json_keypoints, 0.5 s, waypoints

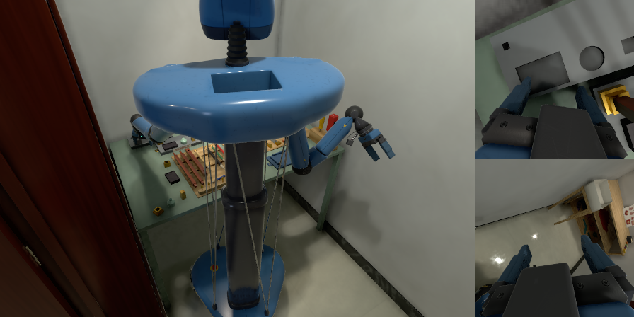R -3 -636 1091, -61 -47 -64, -71 -3 70, 94. L 674 509 832, 37 7 -93, -18 -97 -14, 84. Base. Camera -889 134 1851, 78 -11 -61, -15 -99 -1
{"right": {"points": [70.4, -579.9, 1168.2, 38.0, -634.2, 1051.4, -43.4, -637.6, 1131.2]}, "left": {"points": [629.3, 500.3, 943.2, 664.6, 458.0, 824.6, 683.0, 559.1, 839.4]}, "base": [0.0, 0.0, 0.000]}

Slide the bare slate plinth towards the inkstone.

{"right": {"points": [70.4, -580.0, 1168.2, 37.9, -634.2, 1051.3, -43.4, -637.6, 1131.1]}, "left": {"points": [629.3, 498.9, 938.3, 666.2, 453.7, 819.0, 680.5, 565.4, 835.4]}, "base": [-0.1, 0.1, 0.000]}
